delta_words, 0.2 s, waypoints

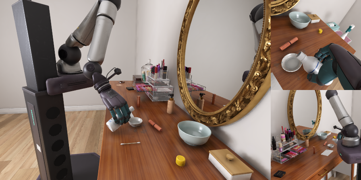R -46 265 526, 22 96 17, 66 -2 -76, 39, tips 16 14 124, 21 68 126, 4 68 126, -13 69 121, -27 63 110. Camera 328, 1 26 97, 100 -2 0

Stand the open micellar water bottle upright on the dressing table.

R right 1 up 18 tipaway 6 tipright 8 close 15t501527495i499486496m500490497r500498499l500499500
